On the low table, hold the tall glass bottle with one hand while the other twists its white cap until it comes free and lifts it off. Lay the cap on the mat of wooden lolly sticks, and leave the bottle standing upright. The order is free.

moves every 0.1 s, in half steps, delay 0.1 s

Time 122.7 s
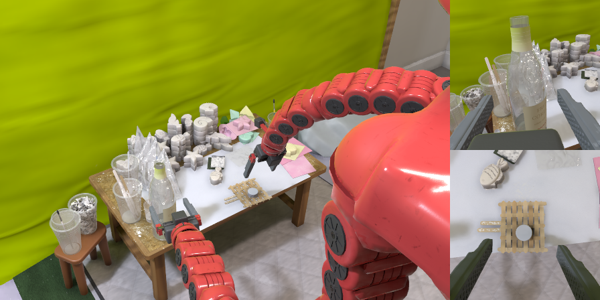C537 R531747540484593534592501540080e568651497 L467730486466525591594500535080e505708379

hold
hold
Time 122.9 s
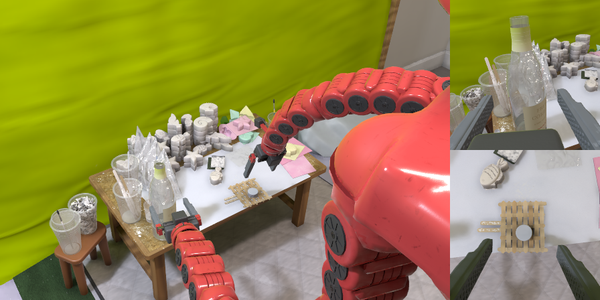C537 R531747540484593534592501540080e568651497 L467730486466525591594500535080e505708379

done
